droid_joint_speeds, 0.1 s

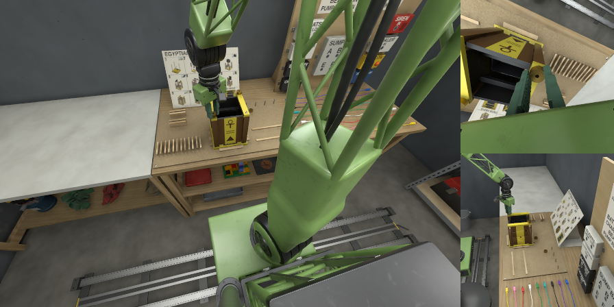R joints -16 6 133 0 41 164, 496 122 194, 0 0 -100, -53 85 0, 24. Torso joints 546. Camera 11 176 599, 57 -15 -81, -25 -97 0

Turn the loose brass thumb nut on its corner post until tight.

[0.00, 0.00, 0.00, 0.00, 0.00, -0.16, 0.66, 0.000]
